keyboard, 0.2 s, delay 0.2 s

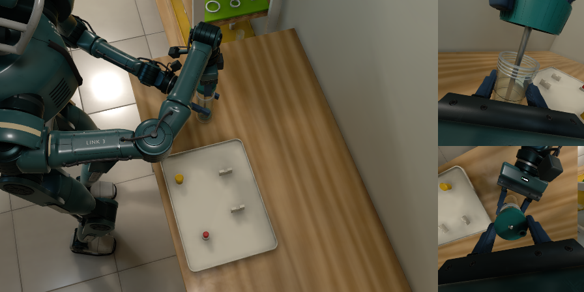R 14 1211 778, 0 100 0, -16 0 99, 60. L 32 1315 769, 90 9 -43, -43 0 -90, 53. Base. Camera 1404, 4 90 43, 100 -4 0

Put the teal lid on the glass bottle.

R> f9 x10 L> x10
